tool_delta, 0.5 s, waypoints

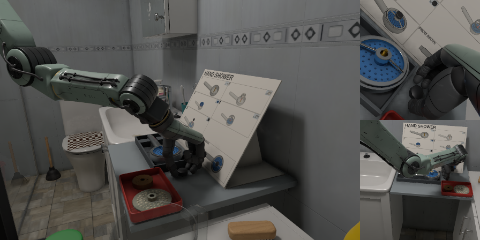R 1 323 618, 0 100 0, 85 0 52, 33, tips 20 30 149, 31 82 150, 8 83 150, -13 49 79. Base. Camera 342, -1 28 96, 100 2 0

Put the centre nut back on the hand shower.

R500500500500500500489t500505500i500495500m500493500r500499500 B500500500
